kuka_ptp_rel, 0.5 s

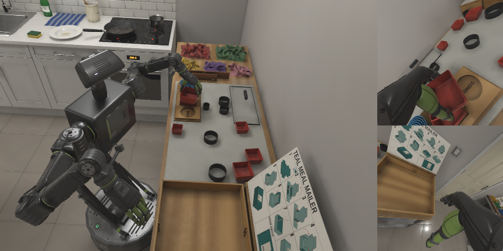R joints 92 72 -48 107 -98 101 -150, 433 -372 309, 0 0 -100, 100 0 0, 96, tips 15 -12 123, 21 106 124, 4 106 125, -13 107 122, -28 104 102. L joints 120 131 -92 127 85 -81 3, 239 509 136, 1 0 -100, -99 -12 -1, 96, tips 15 11 123, 21 -102 125, 4 -100 125, -13 -100 122, -27 -96 107. Torso joints 411. Base. Camera 770 -729 1140, -28 67 -69, 90 43 5

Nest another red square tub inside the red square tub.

R: PTP_REL {A1 0.04, A2 -0.04, A3 0.02, A4 -0.05, A5 0.00, A6 0.05, A7 -0.02}
L: PTP_REL {A1 -1.23, A2 3.37, A3 1.78, A4 -1.96, A5 -7.13, A6 -0.46, A7 7.75}
L: GRIP(81.6)
